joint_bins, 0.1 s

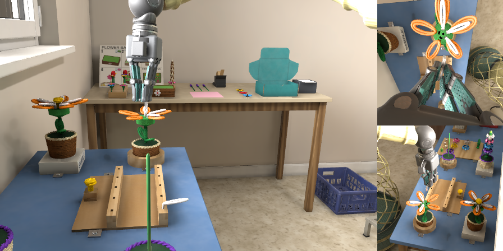R joints 128 48 44 106 117 62 137, 728 -259 214, 2 16 -99, -100 9 0, 11. Torso joints 627. Camera 516 585 377, 10 -96 -27, -99 -11 2

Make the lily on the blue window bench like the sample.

128 128 125 125 127 125 139 0 128
